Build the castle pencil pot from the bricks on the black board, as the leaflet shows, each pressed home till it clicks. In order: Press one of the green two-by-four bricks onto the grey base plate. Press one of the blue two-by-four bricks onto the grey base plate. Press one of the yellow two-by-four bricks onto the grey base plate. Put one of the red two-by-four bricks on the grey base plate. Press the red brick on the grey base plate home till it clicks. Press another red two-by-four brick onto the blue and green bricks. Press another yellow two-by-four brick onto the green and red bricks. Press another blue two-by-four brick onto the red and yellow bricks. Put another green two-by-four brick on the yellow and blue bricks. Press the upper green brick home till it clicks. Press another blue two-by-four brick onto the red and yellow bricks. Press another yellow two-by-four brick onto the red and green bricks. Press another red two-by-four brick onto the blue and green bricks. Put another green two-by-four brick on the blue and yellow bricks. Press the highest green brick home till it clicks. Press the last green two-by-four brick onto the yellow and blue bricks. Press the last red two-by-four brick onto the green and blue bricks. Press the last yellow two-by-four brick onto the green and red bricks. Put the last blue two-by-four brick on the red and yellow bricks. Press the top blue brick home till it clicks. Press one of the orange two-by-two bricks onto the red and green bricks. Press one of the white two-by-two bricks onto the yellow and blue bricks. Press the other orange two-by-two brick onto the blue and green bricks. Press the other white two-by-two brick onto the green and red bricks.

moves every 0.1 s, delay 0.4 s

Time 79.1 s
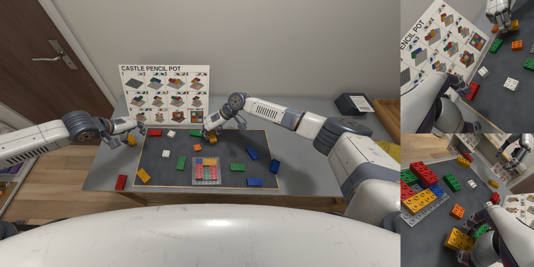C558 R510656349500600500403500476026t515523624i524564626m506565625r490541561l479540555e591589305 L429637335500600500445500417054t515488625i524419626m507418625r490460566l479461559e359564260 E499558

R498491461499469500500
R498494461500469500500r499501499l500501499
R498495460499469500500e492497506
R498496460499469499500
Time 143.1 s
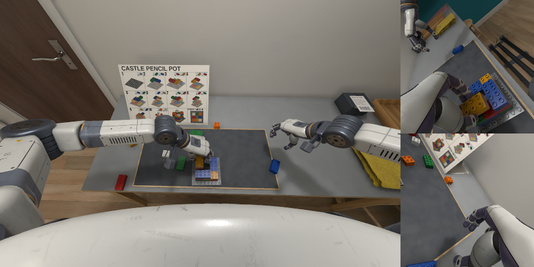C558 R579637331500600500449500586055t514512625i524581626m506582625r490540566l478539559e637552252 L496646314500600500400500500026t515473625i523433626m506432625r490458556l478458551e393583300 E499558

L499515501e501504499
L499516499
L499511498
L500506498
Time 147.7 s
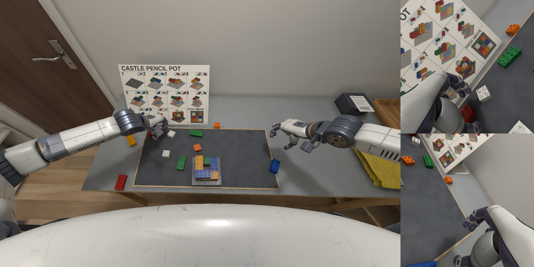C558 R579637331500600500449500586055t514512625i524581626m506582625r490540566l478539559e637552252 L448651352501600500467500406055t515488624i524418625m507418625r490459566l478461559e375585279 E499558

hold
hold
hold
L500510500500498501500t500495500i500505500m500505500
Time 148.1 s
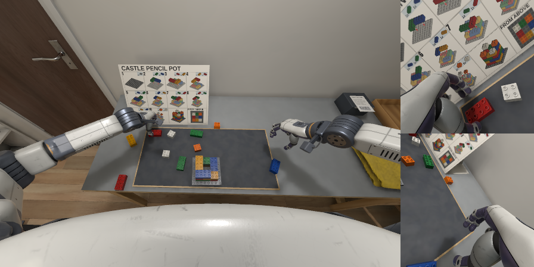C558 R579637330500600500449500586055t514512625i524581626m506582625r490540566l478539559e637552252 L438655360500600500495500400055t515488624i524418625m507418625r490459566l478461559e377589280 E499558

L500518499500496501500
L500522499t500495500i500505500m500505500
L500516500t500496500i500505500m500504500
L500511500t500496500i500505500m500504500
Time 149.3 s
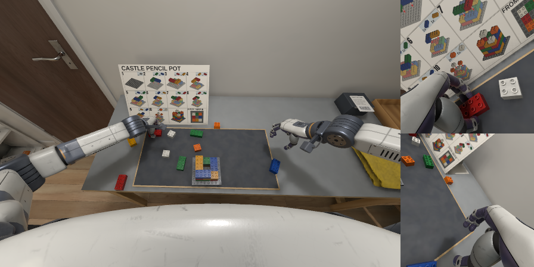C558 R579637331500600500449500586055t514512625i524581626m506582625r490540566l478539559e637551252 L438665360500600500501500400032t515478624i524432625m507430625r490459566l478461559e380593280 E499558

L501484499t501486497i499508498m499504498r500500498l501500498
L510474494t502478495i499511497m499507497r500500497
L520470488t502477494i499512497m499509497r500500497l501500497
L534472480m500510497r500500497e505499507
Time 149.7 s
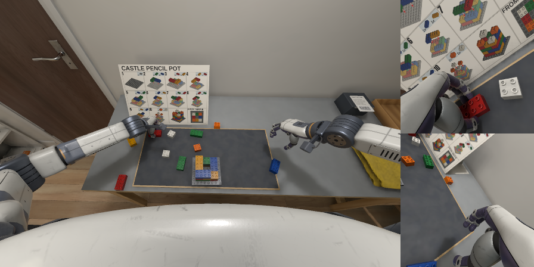C558 R579637331500600500449500586055t514512625i524581626m506582625r490540566l478539559e637551252 L438664360499600500501500400030t515479624i524434626m507434625r490459566l478461559e380593280 E499558

L544477474i498513496r500500497l500500498e511505510
L551483470r500500497l500500498e518512512
L552485470t502478494r500500497l500499498e523516513
L552488469e528518514
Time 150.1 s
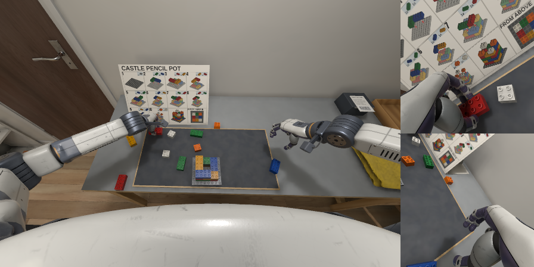C558 R579637331500600500449500586055t514512625i524581626m506582625r490540566l478539559e637551252 L443655357500600500501500400026t515476624i524435626m506434625r490460563l479461557e379591280 E499558

L552489470r500499497l500499498e532519515
L553491469e536521515
L553492469e541521514
L553494469r499499499l500499498e544520513
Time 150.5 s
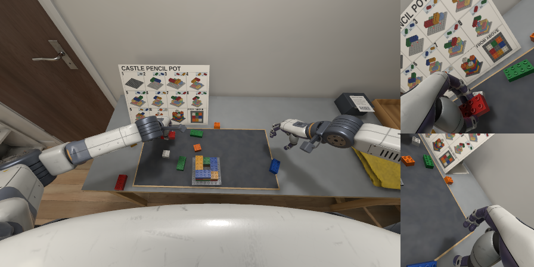C558 R579637330500600500449500586055t514512625i524581626m506582625r490540566l478539559e637552252 L462648346500600500501500400026t515476624i524435625m507434625r490460560l479460554e385595284 E499558

L553495469e547519511
L554496469e550519509
L552498469t503477493r500499499e551518506
L544502474500501500500e543514503
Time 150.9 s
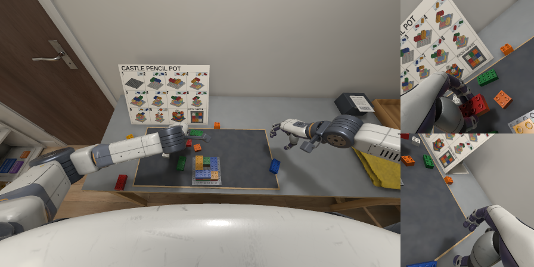C558 R579637331500600500449500586055t514512625i524581626m506582625r490540566l478539559e637552252 L481645334500600500501500400026t515476624i524435625m507434625r490459557l478459552e398603289 E499558

L534506480
L519508489
L507508496
L500505500
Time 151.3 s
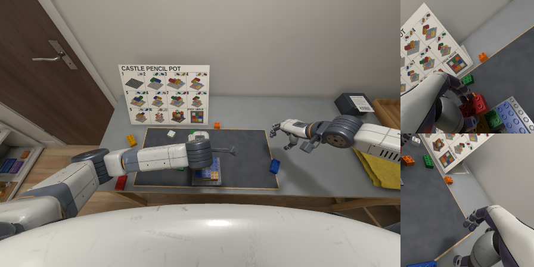C558 R579637330500600500449500586055t514512625i524581626m506582625r490540566l478539559e637551252 L501643322500600500501500400026t515476624i524435625m507434625r490458556l478458551e417610293 E499558

hold
L500501500
hold
hold
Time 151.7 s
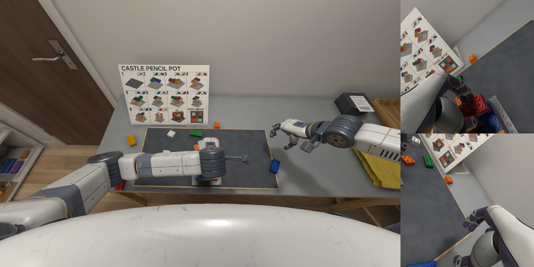C558 R579637331500600500449500586055t514512625i524581626m506582625r490540566l478539559e637552252 L508646318499600500500500400026t515476624i524435625m507434625r490457556l478458551e426613292 E499558

hold
L499502501500498499500
L499506502500496498500
L499510501
L500512500
L499511500
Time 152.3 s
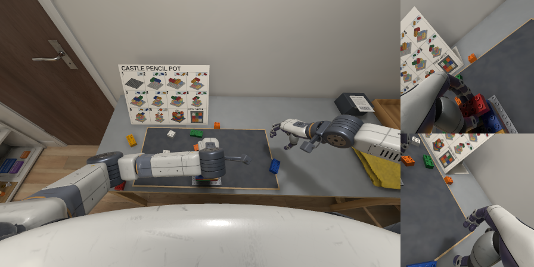C558 R579637331500600500449500586055t514512625i524581626m506582625r490540566l478539559e637552252 L508647318500600500500500400026t515476624i524435625m507434625r490457556l478458551e426613292 E499558

L498509500
L498506500
L499504500
L500503500
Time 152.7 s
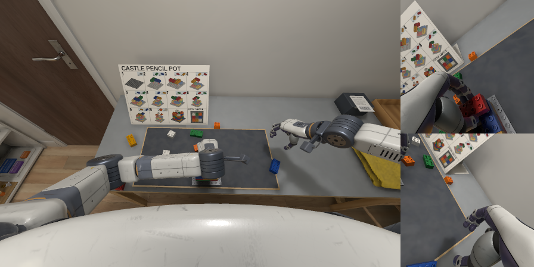C558 R579637331500600500449500586055t514512625i524581626m506582625r490540566l478539559e637552252 L508650319501600500503500400026t515476624i524435625m507434625r490457556l478458551e425614290 E499558

L500503500
hold
hold
hold
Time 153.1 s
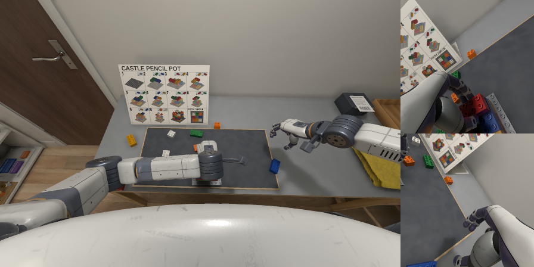C558 R579637331500600500449500586055t514512625i524581626m506582625r490540566l478539559e637552252 L507652319501600500503500400026t515476624i524435625m507434625r490457556l478458551e425615289 E499558

L500505500t505467488i497518494m499515494l500500501
L500509500t506460483i497522492m499518492
L500512500t506458481i497523491m499520491
L500515500e499501499
L500516500t506458481i496523491l501500500
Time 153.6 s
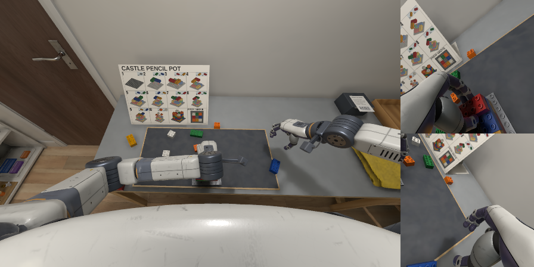C558 R579637331500600500449500586055t514512625i524581626m506582625r490540566l478539559e637552252 L507653319501600500503500400026t515476624i524435625m507434625r490457556l478458551e425615289 E499558

L500514500
L500514500
hold
hold
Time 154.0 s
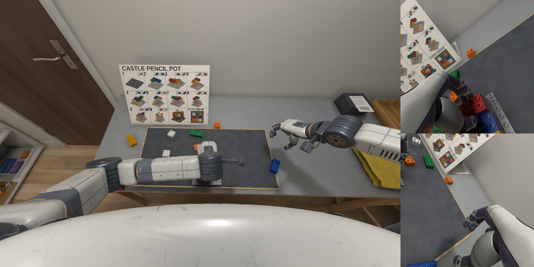C558 R579637331500600500449500586055t514512625i524581626m506582625r490540566l478539559e637552253 L508654320502600501503501400025t515476624i524436625m507435624r490457556l478458551e425615290 E499558

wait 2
L500507500t502477494i498511497m499510497
L500501500t500499500i500501500m500501500
L500500500t500502500i500498500m500498500
L500500499t500503500i500496500m500496500
Lt500508499i500488500m500489500r500501502l500501501
L500497499t500513500i500484500m500484501r500503503l500500503
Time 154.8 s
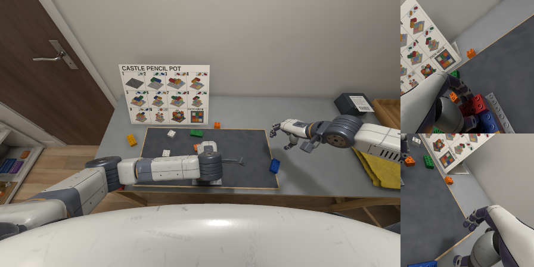C558 R579637331500600500449500586055t514512625i524581626m506582625r490540566l478539559e637552253 L508654319502600501503501400026t515476624i524436625m507435624r490457556l478458551e424615290 E499558

L499489502t500508500i500488500m499489501r500502506l500502505
L497480507500501500500r500501504l500501503
L490481522500504501500t500499500i500499500l501502504e489486513
L482488539500506501500r500500502e479480516
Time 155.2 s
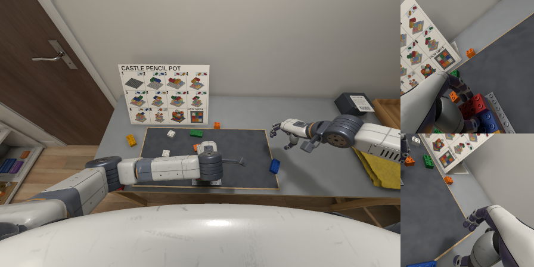C558 R579637331500600500449500586055t514512625i524581626m506582625r490540566l478539559e637551252 L507654319501600500503500400041t515483624i524427626m507427625r490458557l478459552e424615289 E499558

L476497551500508501500r500500502l501501503e472478515
L475503554500508500500r500500502e473480511
L476508554500508500500r500500502e476481509
L476511553500508500500r500500502e480483507
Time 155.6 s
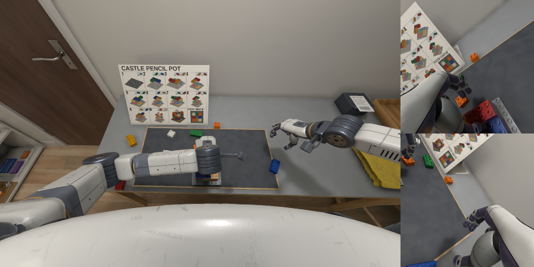C558 R579637331500600500449500586055t514512625i524581626m506582625r490540566l478539559e636552252 L505648324501600500500500400055t515489624i524419625m507419625r490460562l478461557e423613292 E499558

L478514549500507500500e485486506
L480517542500506500500e490490504
L486518530501505500500
L492517517
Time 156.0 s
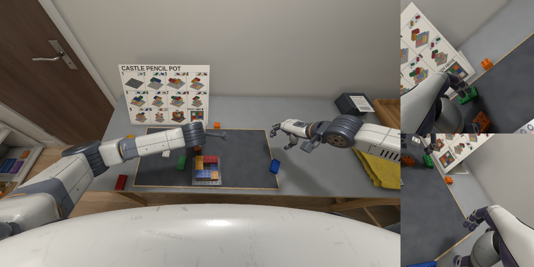C558 R579637330500600500449500586055t514512625i524581626m506582625r490540566l478539559e637552252 L496649344500600500490500401054t514488624i524419625m506419625r490460565l479461559e414605297 E499558

L497511507
hold
hold
hold
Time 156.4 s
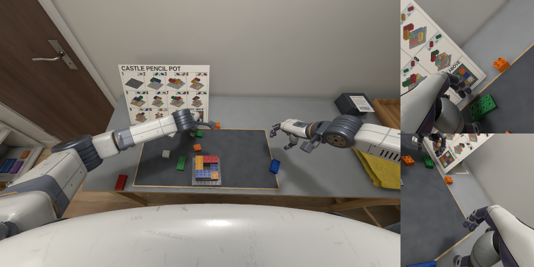C558 R579637330500600500449500586055t514512625i524581626m506582625r490540566l478539559e637552252 L489656359500600500482500402054t514488624i524419625m506419625r490460566l479461559e409600298 E499558

L500508499499501499500t501494500i500505500m500505500
L500515498
L500518498i500505500m500505500
L500515499t500496500i500505500m500505500
L500511500i500505500m500505500
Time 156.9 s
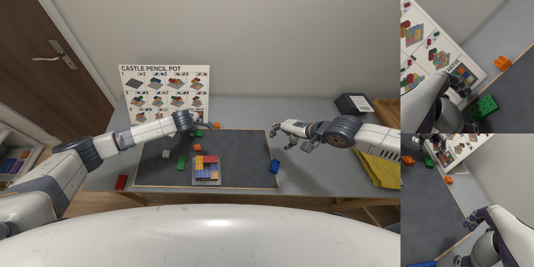C558 R579637331500600500449500586055t514512625i524581626m506582625r490540566l478539559e637552252 L489657360500600500482500402054t514488624i524419625m506419625r490460566l479461559e409601298 E499558

L500507500t500497500i500505500m500505500
L500503500t500497500i500505500m500505500
L500502500t500496500i500505500m500505500
Lt500496500i500506500m500505500
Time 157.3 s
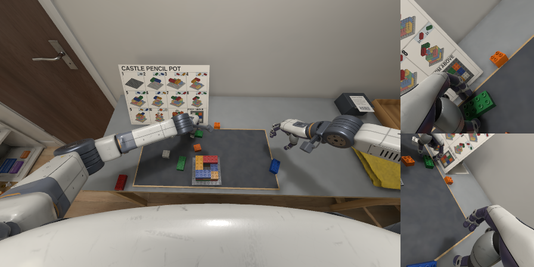C558 R579637331500600500449500586055t514512625i524581626m506582625r490540566l478539559e637552252 L489663359500600499481499402042t515482624i524425625m506425625r490460566l479461559e410603297 E499558

Lt500496500i500506500m500505500
Li499502499m500502499
Lt501488497i499505498m500505497r500499498l500499499
Lt501479495i498509497m499509496r500500497l501500497
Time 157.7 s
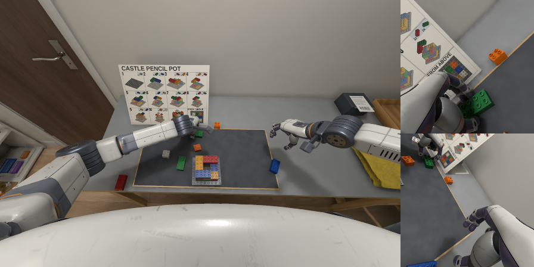C558 R579637331500600500449500586055t514512625i524581626m506582625r490540566l478539559e637552252 L489665359500600499481500402032t515478624i524432626m506432625r490460566l479461559e411604296 E499558

L500498500t502477493i499511497m499510496r500500497l501500497
L500491500i499512497m499511496r500500497l501500497
L500483499500501500500t502478494r500500497
L503474493501507500500r500500497l500500498e489488506
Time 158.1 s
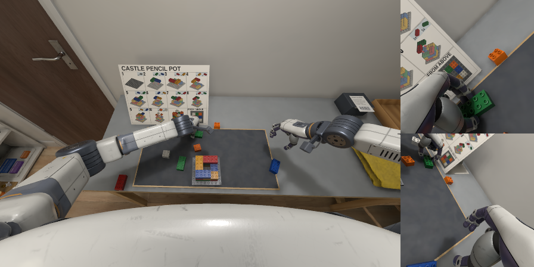C558 R579637331500600500449500586055t514512625i524581626m506582625r490540566l478539559e637552252 L489665359500600499481500402028t515477624i524434625m507434625r490460565l479461559e411604296 E499558

L507470485500515500500r500500497l500500498
L513470473500524500500
L517476464500530500500r500499498l500499498
L520481457500533500500
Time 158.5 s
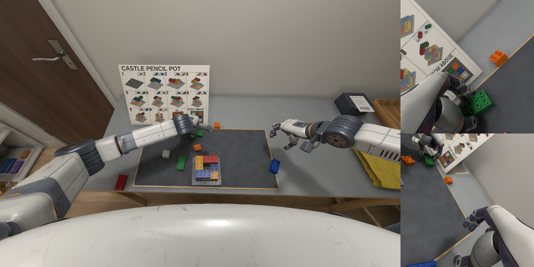C558 R579637330500600500449500586055t514512625i524581626m506582625r490540566l478539559e637552252 L489662359501600499480500402026t515476624i524434625m506435625r490460561l479461555e410603297 E499558

L522484454500534500500
L522486453499534500500r499499499l500499499e493484508
L522488453499534500500e497483510
L521491454499534500500e501484511
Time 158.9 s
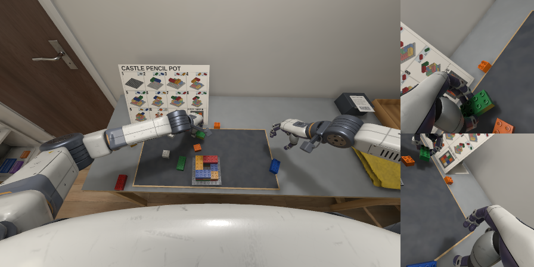C558 R579637331500600500449500586055t514512625i524581626m506582625r490540566l478539559e637551252 L493651350500600500455500411026t515476624i524434625m506435625r490460558l479460553e404597298 E499558

L522493453499534500500r500499499l500499499e505486512
L521496455499534500500
L520498458499533500500
L517502466499529499500
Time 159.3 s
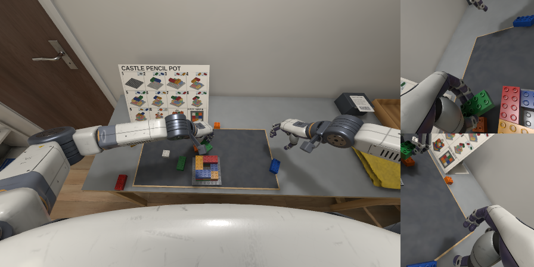C558 R579637331500600500449500586055t514512625i524581626m506582625r490540566l478539559e637551252 L501646333500600500421500439026t515476624i524435625m506435625r490459557l478459552e401591301 E499558

L512505476500522499500
L506508488500513500500
L502508495
hold
